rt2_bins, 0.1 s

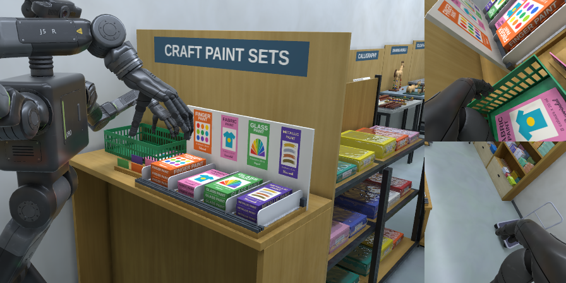R 381 -325 405, 0 0 -100, 100 0 0, 96, tips 15 -12 123, 21 106 124, 4 106 125, -13 107 122, -28 104 102. L 231 711 142, 9 13 -99, -84 55 0, 96, tips 15 16 121, 21 -110 122, 4 -110 123, -13 -111 120, -27 -104 102. Base. Camera 515 -1161 613, -3 96 -26, 100 3 2

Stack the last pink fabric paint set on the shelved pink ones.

0 128 128 128 128 128 128 0 128 128 128 128 128 128 128 128 128 128 128 128 128 128 128 128 128 127 128 128 121 0 128 128 128 128 128 128 128 128 128 128 128 128 128 128 128 128 128 128
